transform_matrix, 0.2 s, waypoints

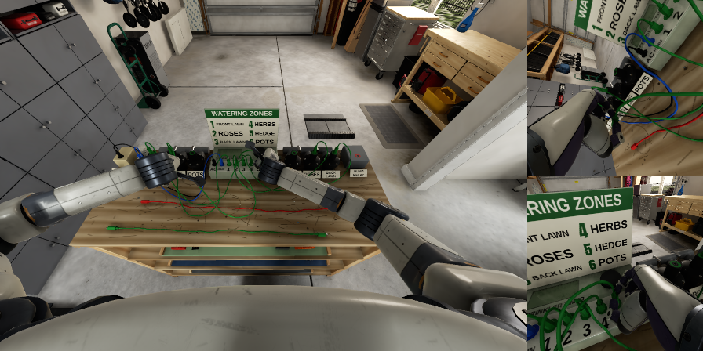R 628 24 953, 37 51 -78, 82 -57 2, 3, tips 19 34 106, 19 59 107, 7 45 62, -10 43 56, -22 42 51. L 484 332 1023, 0 50 -87, -100 -1 0, 2, tips 19 -35 106, 18 -59 108, 6 -46 62, -10 -43 56, -22 -42 51. Base. Head 0 53. Camera 123 0 1518, 60 0 -80, 0 -100 0
right matrix: 0.431 0.823 0.370 0.628 0.646 -0.568 0.510 0.024 0.630 0.020 -0.777 0.953; gripper: 0.003; thumb: 0.019 0.034 0.106; index: 0.019 0.059 0.107; middle: 0.007 0.045 0.062; ring: -0.010 0.043 0.056; little: -0.022 0.042 0.051
left matrix: 0.005 -1.000 -0.005 0.484 -0.866 -0.007 0.500 0.332 -0.500 0.001 -0.866 1.023; gripper: 0.002; thumb: 0.019 -0.035 0.106; index: 0.018 -0.059 0.108; middle: 0.006 -0.046 0.062; ring: -0.010 -0.043 0.056; little: -0.022 -0.042 0.051
base: 0.000 0.000 0.000
head: -0.001 0.926

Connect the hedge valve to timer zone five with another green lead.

right matrix: 0.434 0.823 0.368 0.628 0.647 -0.568 0.508 0.024 0.627 0.017 -0.779 0.948; gripper: 0.000; thumb: 0.021 0.062 0.086; index: 0.025 0.033 0.085; ring: -0.010 0.043 0.055; little: -0.022 0.042 0.050
left matrix: 0.005 -1.000 -0.006 0.485 -0.866 -0.007 0.499 0.332 -0.499 0.002 -0.866 1.022; gripper: 0.000; thumb: 0.020 -0.050 0.097; index: 0.021 -0.044 0.100; middle: 0.006 -0.045 0.062; ring: -0.011 -0.043 0.056; little: -0.022 -0.041 0.050
